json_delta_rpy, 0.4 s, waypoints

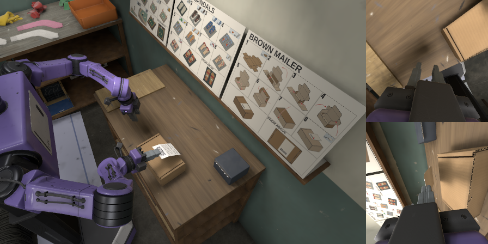R 484 -133 983, 92 21 -34, -33 -8 -94, 0. L 464 104 982, 17 4 -99, -53 -84 -12, 30. Base. Camera 375 -688 1884, 24 57 -78, 92 -40 -1

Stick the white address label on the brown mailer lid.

{"right": {"position": {"x": -15.0, "y": 11.4, "z": 0.4}, "rotation": {"roll": 0.0, "pitch": 0.0, "yaw": 0.4}}, "left": {"position": {"x": 0.2, "y": -0.4, "z": 0.0}}}
